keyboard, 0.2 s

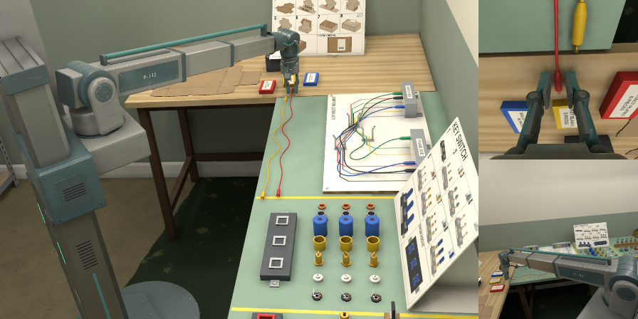R 96 988 2076, 2 99 16, -99 -1 14, 19. Base. Camera 1005, -6 53 85, 99 12 0

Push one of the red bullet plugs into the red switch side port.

> x19
